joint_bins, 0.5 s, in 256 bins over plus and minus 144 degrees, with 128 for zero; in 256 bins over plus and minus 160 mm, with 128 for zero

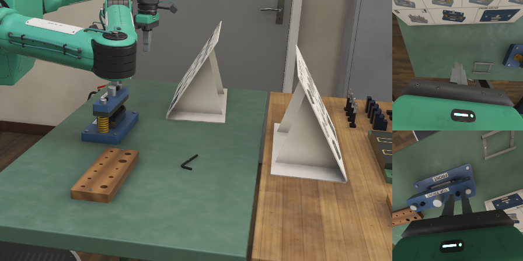R joints 84 25 -81 124 -91 99 117, 411 -37 141, 0 -1 -100, 32 95 -1, 18. L joints 99 59 -90 122 98 -94 46, 482 264 182, 0 0 -100, -30 -96 0, 0. Torso joints 630. Base. Camera 589 -1694 582, 4 94 -34, 100 -2 5

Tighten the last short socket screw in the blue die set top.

128 128 128 128 128 128 72 42 128 128 128 128 128 128 128 0 127 128 128 128
